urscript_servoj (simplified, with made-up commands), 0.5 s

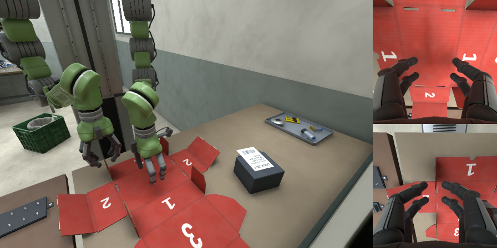R joints -17 -30 53 90 119 148 47, 379 -110 107, 0 0 -100, 1 100 0, 27, tips 18 -22 147, 18 22 147, -18 22 147, -18 -22 147. L joints -26 2 39 62 133 129 -21, 483 2 65, 0 1 -100, 100 -2 0, 69, tips 18 43 147, 18 -43 147, -18 -43 147, -18 43 147. Torso joints 822. Base. Camera 887 -161 488, -69 53 -50, 61 80 1
right: servoj([-0.2891, -0.5263, 0.9280, 1.5719, 2.0835, 2.5889, 0.8170])
right: rq_move(199)
right: set_thumb([0.018, -0.022, 0.147])
right: set_index([0.018, 0.022, 0.147])
right: set_middle([-0.018, 0.022, 0.147])
right: set_ring([-0.018, -0.022, 0.147])
left: servoj([-0.4570, 0.0285, 0.6794, 1.0826, 2.3284, 2.2442, -0.3665])
left: rq_move(115)
left: set_thumb([0.018, 0.043, 0.147])
left: set_index([0.018, -0.043, 0.147])
left: set_middle([-0.018, -0.043, 0.147])
left: set_ring([-0.018, 0.043, 0.147])
set_torso([0.822])
set_base([0.000, 0.000, 0.0000])

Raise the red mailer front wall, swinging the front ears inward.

right: servoj([-0.2937, -0.4562, 0.7394, 1.6070, 2.2184, 2.4155, 0.9577])
left: servoj([-0.4513, 0.0703, 0.5408, 1.0601, 2.4481, 2.0463, -0.2535])
left: rq_move(114)
set_base([0.000, 0.000, -0.0002])
